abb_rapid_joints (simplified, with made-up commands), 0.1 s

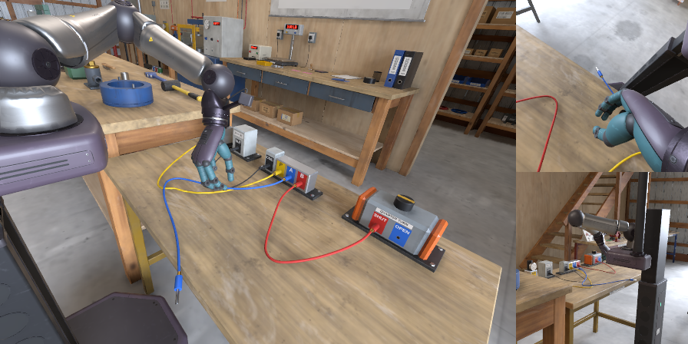R joints -42 79 -77 120 63 62 111, 363 -176 135, 34 -24 -91, -94 -16 -31, 17, tips 15 30 124, 24 63 125, 6 63 125, -10 40 66, -22 39 59. Torso joints 771. Base. Camera 53 -588 460, 62 61 -49, 73 -68 9
MoveAbsJ [-42.2,78.6,-77.0,120.0,62.9,62.2,111.4], v10, fine, tool0;
g_MoveTo 17.5;
Set_thumb [15.0,30.5,124.1];
Set_index [23.9,62.6,125.0];
Set_middle [6.0,63.3,124.9];
Set_ring [-9.7,40.1,66.4];
Set_little [-21.7,38.9,59.3];
Set_torso [771.3];
Set_base [0.0,0.0,0.0];

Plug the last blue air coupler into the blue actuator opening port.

MoveAbsJ [-32.6,79.6,-74.9,117.5,57.6,74.0,116.3], v400, fine, tool0;
g_MoveTo 17.4;
Set_thumb [15.2,30.3,124.2];
Set_middle [6.1,63.3,125.1];
Set_ring [-9.7,40.4,65.9];
Set_little [-21.6,38.9,59.3];
Set_torso [770.4];
Set_base [0.0,0.1,0.0];
